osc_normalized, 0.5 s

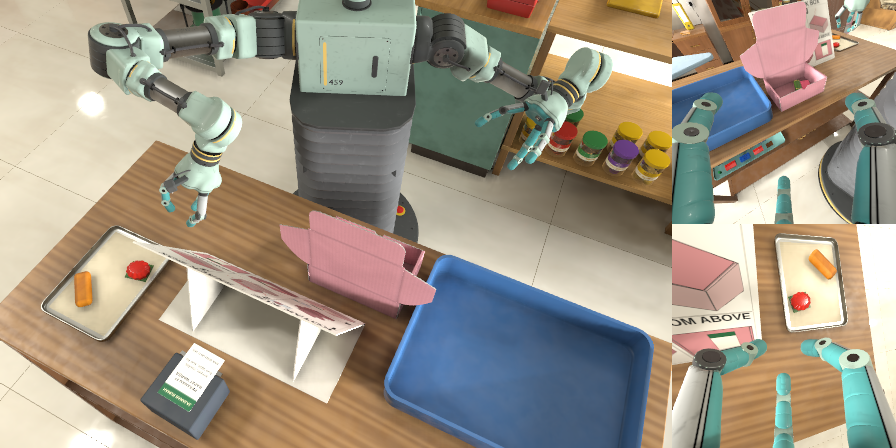R 483 -349 167, 26 -40 -88, -84 -53 -1, 45, tips 0 -31 147, 26 15 146, -27 15 146. L 331 345 247, 58 -67 -46, -57 -74 37, 142, tips 0 82 147, 71 -41 147, -71 -41 147. Base. Camera 1125 11 1060, -57 -3 -82, -6 100 0

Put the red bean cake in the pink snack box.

[0.244, -0.573, -0.267, 0.422, 0.186, -0.256, 0.36, 0.000, 0.000, 0.000, 0.000, 0.000, 0.000, 0.000, 0.000, 0.000, 0.000, -0.002, 0.001, 0.000, 0.000, 0.000, -1.00, 0.000, 0.000, 0.000, 0.000, 0.000, 0.000, 0.000, 0.000, 0.000, 0.000, 0.000, 0.000]
